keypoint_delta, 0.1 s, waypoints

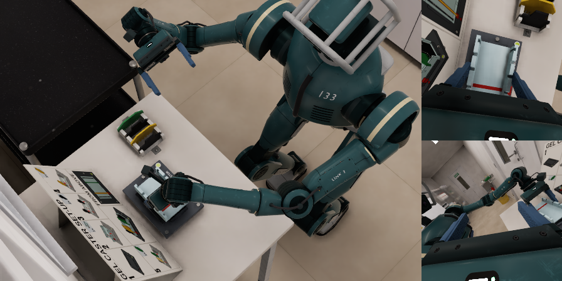R -142 1345 865, 53 7 -85, -79 41 -46, 110. L -190 1577 630, -32 89 33, 74 1 68, 88. Base. Camera 1649, -3 89 45, 100 3 0

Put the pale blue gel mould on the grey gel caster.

R500500500 L499503498494496499509500512 B500500501
